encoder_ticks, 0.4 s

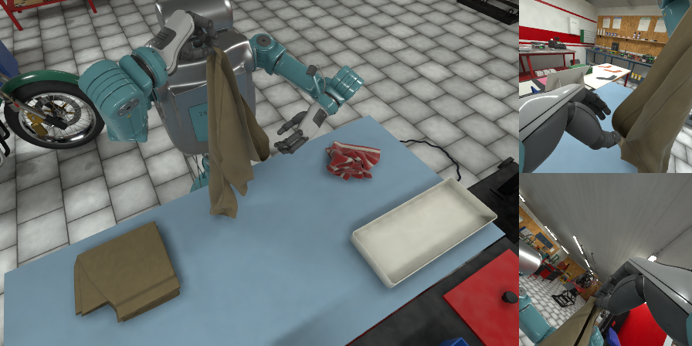R joints 114 10 -21 42 132 -95 -35, 442 -69 661, -31 76 -58, -21 53 82, 0, tips 12 36 124, 21 46 124, 8 49 126. L joints 81 26 -31 87 97 -86 35, 512 63 385, -43 -62 -65, -81 58 -2, 36, tips 15 -21 124, 21 -72 125, 4 -72 125. Torso joints 272. Base. Camera 964 -230 956, -53 26 -81, 47 88 -2
3350,2165,1810,2530,3545,964,1653,0,12,36,124,21,46,124,8,49,126,2966,2346,1697,3037,3147,1072,2446,36,15,-21,124,21,-72,125,4,-72,125,272,0,0,2048

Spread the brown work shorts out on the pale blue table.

3351,2165,1810,2530,3545,964,1653,0,19,66,111,19,30,115,5,38,119,2941,2347,1692,3076,3134,1090,2464,36,15,-21,124,21,-72,125,4,-72,125,272,0,0,2048
